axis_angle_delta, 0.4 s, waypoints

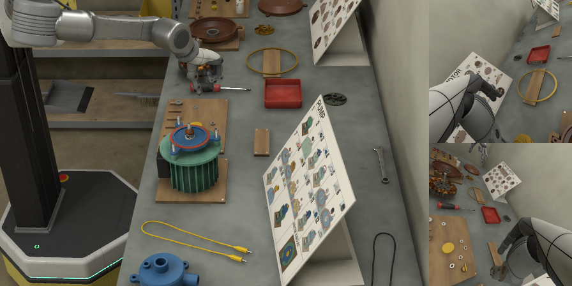R 576 -326 226, 0 0 -100, 72 70 0, 13, tips 15 30 134, 16 71 135, 7 47 81, -11 43 72. L 705 414 209, 1 -1 -100, -79 61 -2, 97, tips 9 6 134, 25 -107 136, 7 -107 135, -11 -43 72. Base. Camera 754 -1969 1246, -8 80 -59, 100 7 -4

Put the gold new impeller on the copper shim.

right position: 0.0 0.0 0.0; gripper: 1.3; thumb: 0.0 0.0 0.0; index: 0.0 0.0 0.0; middle: 0.0 0.0 -0.1; ring: 0.0 0.0 0.0
left position: 1.4 1.9 -7.6; gripper: 8.3; thumb: 0.2 -0.9 0.0; index: 0.0 0.4 -0.1; middle: 0.0 0.7 0.0; ring: 0.0 0.0 0.0
base: 0.0 0.0 0.0
